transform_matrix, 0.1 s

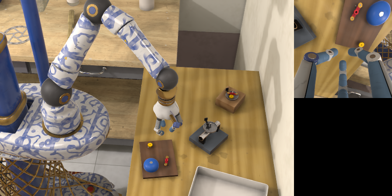R 474 16 971, 1 2 -100, -100 -5 -1, 28, tips 0 -22 147, 19 11 147, -19 11 147. Base. Camera 624 -995 2143, -15 69 -71, 98 21 0
matrix: 0.055 -0.998 0.007 0.474 -0.998 -0.055 0.022 0.016 -0.022 -0.008 -1.000 0.971; gripper: 0.028; thumb: 0.000 -0.022 0.147; index: 0.019 0.011 0.147; middle: -0.019 0.011 0.147
base: 0.000 0.000 0.000

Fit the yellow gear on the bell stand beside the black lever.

matrix: 0.124 -0.992 -0.005 0.440 -0.992 -0.124 0.009 -0.005 -0.009 0.003 -1.000 0.955; gripper: 0.027; thumb: 0.000 -0.021 0.147; index: 0.019 0.010 0.147
